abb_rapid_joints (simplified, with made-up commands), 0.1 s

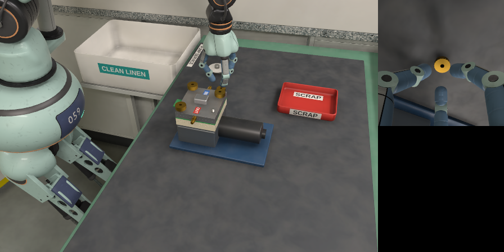R joints -16 32 102 -4 38 25, 466 143 64, 1 0 -100, 99 -10 1, 29, tips 0 -23 147, 20 10 146, -19 11 146. Torso joints 258. Base. Camera 595 -674 603, -21 73 -66, 97 23 -6
MoveAbsJ [-16.2,31.8,101.7,-3.7,37.7,24.8], v10, fine, tool0;
g_MoveTo 29.3;
Set_thumb [0.0,-23.1,147.2];
Set_index [19.9,10.4,146.5];
Set_middle [-19.3,11.2,145.9];
Set_torso [258.3];
Set_base [0.0,0.0,0.0];

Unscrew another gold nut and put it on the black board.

MoveAbsJ [-14.8,27.6,103.4,-3.3,40.3,51.2], v200, fine, tool0;
g_MoveTo 29.5;
Set_thumb [0.0,-23.3,147.2];
Set_index [19.8,11.3,146.5];
Set_middle [-19.4,11.2,146.9];
Set_base [-0.1,0.0,0.0];
